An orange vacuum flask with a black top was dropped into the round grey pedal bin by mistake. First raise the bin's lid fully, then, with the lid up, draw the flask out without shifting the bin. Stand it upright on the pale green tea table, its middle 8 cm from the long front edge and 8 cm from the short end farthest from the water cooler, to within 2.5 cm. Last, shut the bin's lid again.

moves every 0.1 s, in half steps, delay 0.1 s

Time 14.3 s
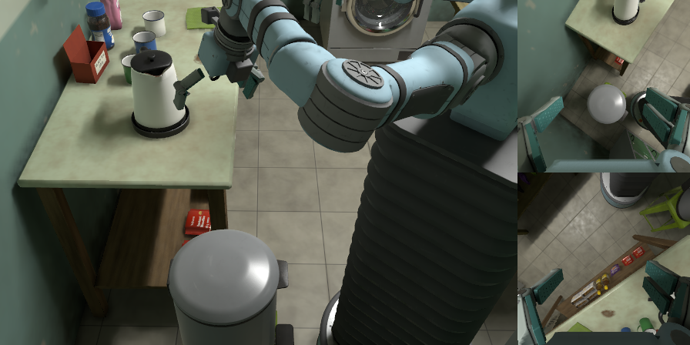C544 R550663578500600500433500426120e593624540 L483629430470592525583512554120e527583362

hold
L498508507502500499500
L494522517508500499492
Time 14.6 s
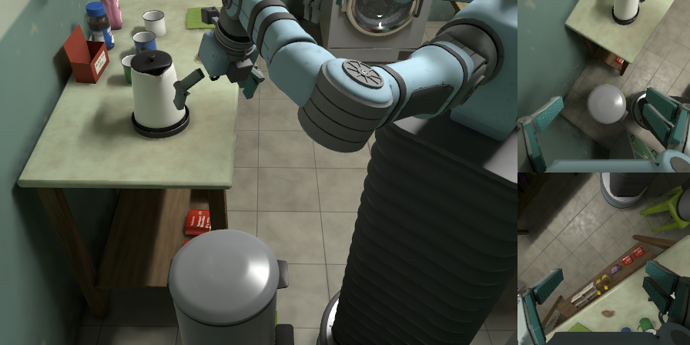C544 R550663578500600500433500426120e593624540 L482630430470592525583512554120e527583362

L489544532516500498500
L484566547522500496460
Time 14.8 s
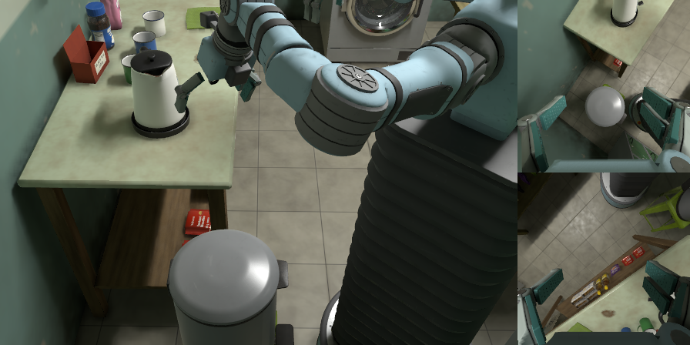C544 R551663578500600500433500426120e593624540 L482633432471591529583509555112e526585362

L487582554528500494460
R500500500 L492586557532498494460
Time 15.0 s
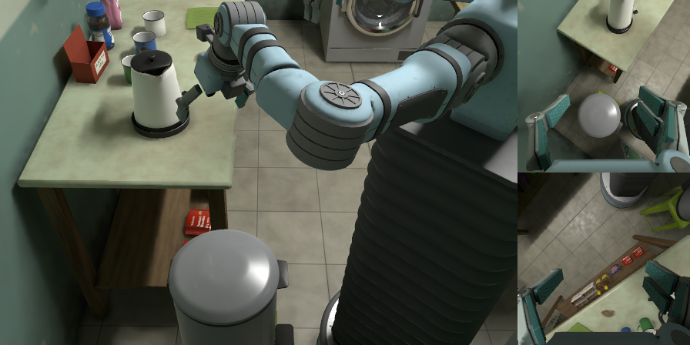C544 R550663578500600500433500426120e593624540 L480641438473589536583503555098e523591363

Re500500500 L500590560534494493460e493582503
L508592553534492493465e506560500
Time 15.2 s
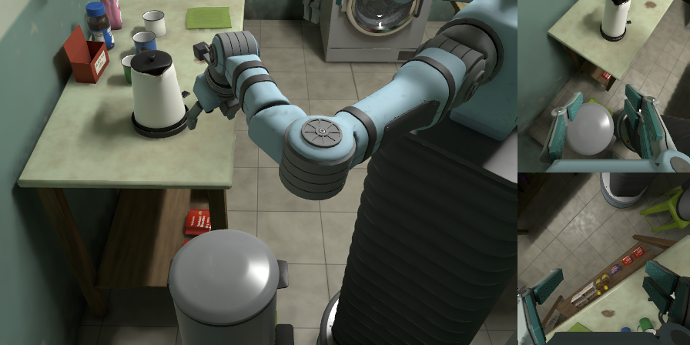C544 R550663578500600500433500426120e593624540 L479654446476583549582491556051e521607363

L518590547536490493500
L524586540536488493500
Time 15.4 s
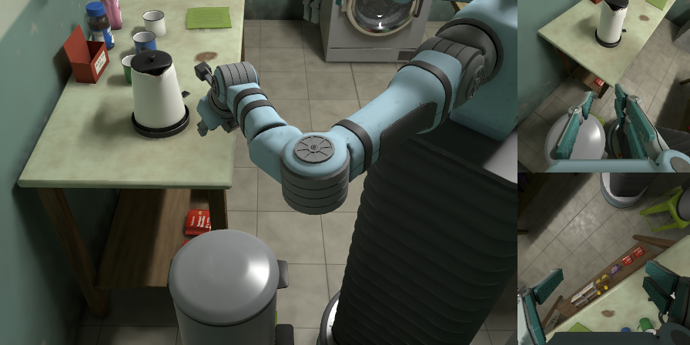C544 R550663578500600500433500426120e593624540 L481664451476577559580480557034e522616363

L527582532535486491500
L531578525535482491500
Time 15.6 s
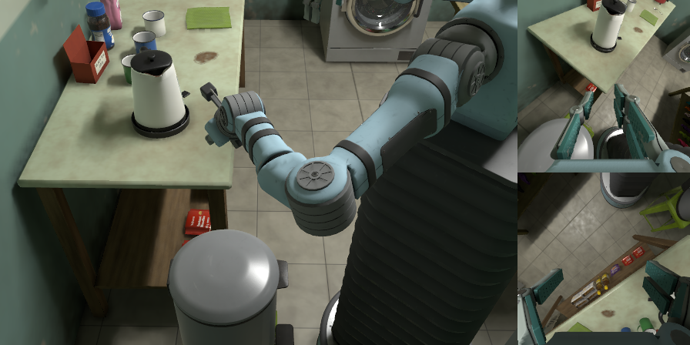C544 R550663578500600500433500426120e593624540 L483671454476571566577473558034e524621363

L535572514531480490500
L539564506529480491500
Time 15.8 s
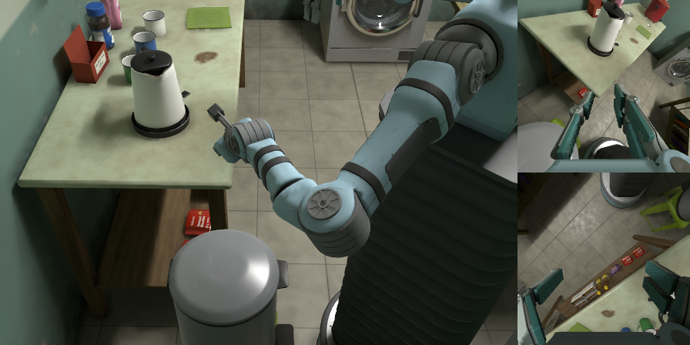C544 R550663578500600500433500426120e593624540 L487682456472562574570460559034e533637362

L540560498529478491500
L539556491529476491500
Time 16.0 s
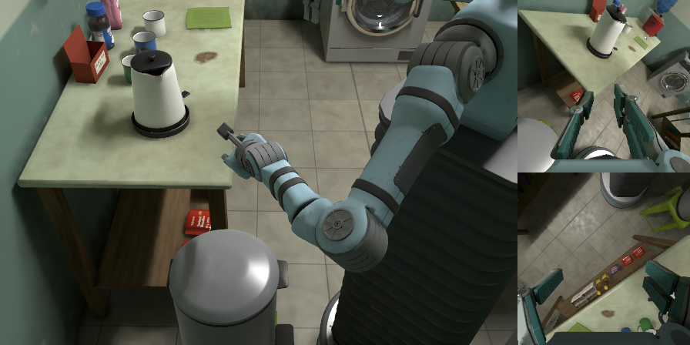C544 R550663578500600500433500426120e593624540 L491687456469556577565453560034e537641362

L542552486527474492500
L541548480525472492500
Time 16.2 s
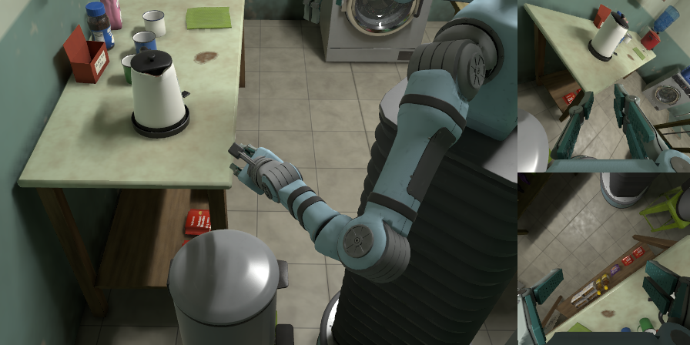C544 R550663578500600500433500426120e593624540 L496694455461546580556443560034e551651361

L543542473522472491500
L544540470521472492500
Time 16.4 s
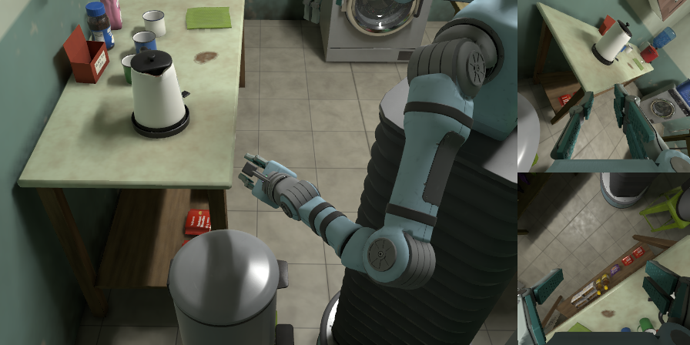C544 R550663578500600500433500426120e593624540 L500698452456541579549437560034e556653361

L543538466521472494500
L545536461521470494500
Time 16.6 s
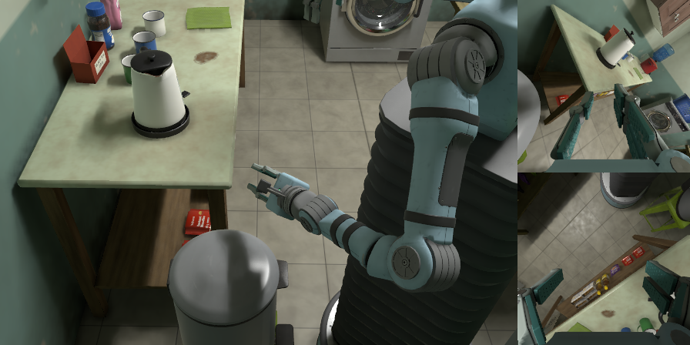C544 R550663578500600500433500426120e593624540 L506703448446535577539429559034e571657361

L546532459519468495500
L547530454518468495500
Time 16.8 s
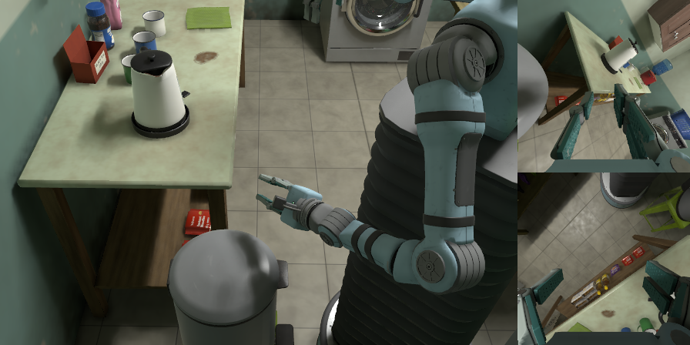C544 R550663578500600500433500426120e593624540 L510706444439531573532425558034e576658362

L545530455517468494500
L544530453517466494500
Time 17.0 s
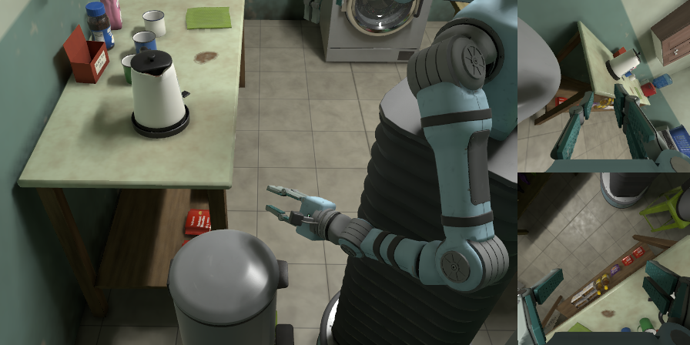C544 R551663578500600500433500426120e593624540 L516710438429527565521420556034e590659365

L542530454517466494500
L540530454515468494500
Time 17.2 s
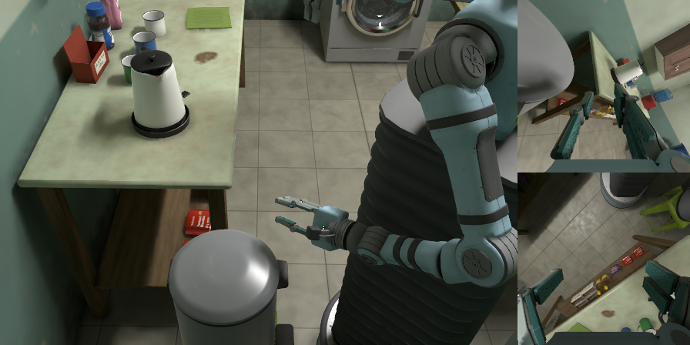C544 R551663578500600500433500426120e593624540 L521713432422525557512416553034e598659368

L536532454515466494500
L530534456517466494500
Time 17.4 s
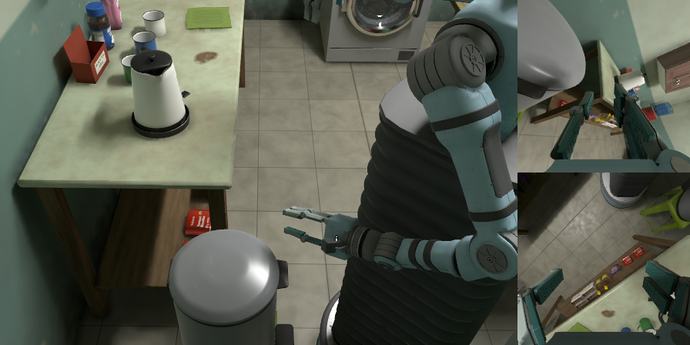C544 R550663578500600500433500426120e593624540 L525716427416523548504413549034e604659372

L522538457517466494500
L516542457514466492500
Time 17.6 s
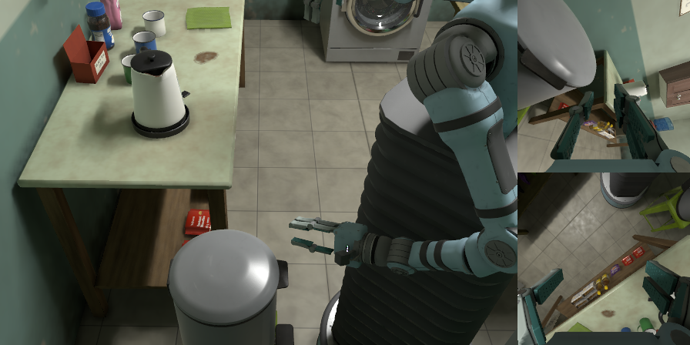C544 R551663578500600500433500426120e593624540 L528720422411522539496410542034e607660376

L511542462514466492500
L509542462514468492500
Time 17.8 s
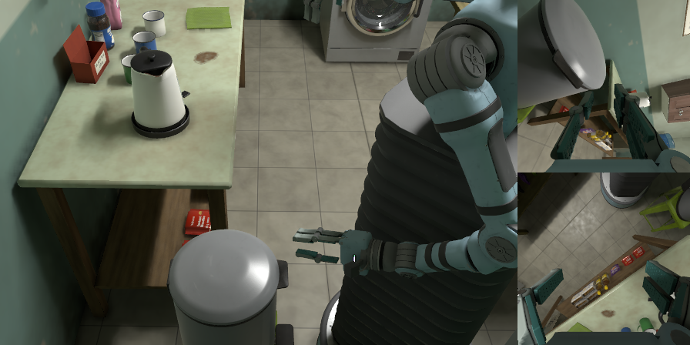C544 R550663578500600500433500426120e593624540 L530725418407523529489408536034e608662380

L509536467510472494500
L509530473507476495500
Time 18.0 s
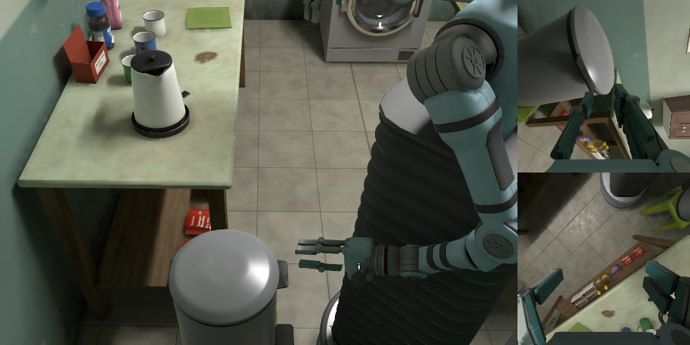C544 R550663578500600500433500426120e593624540 L531729414405523520483406531034e608663382

L508522482505482496500
L504514488503488497500
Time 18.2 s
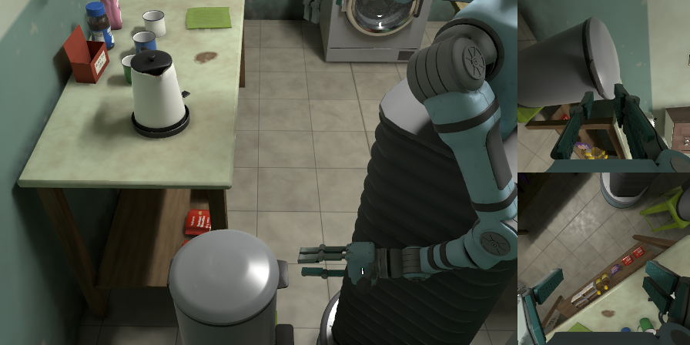C544 R550663578500600500433500426120e593624540 L532731412404524514480406527034e608664385

L502508493
hold
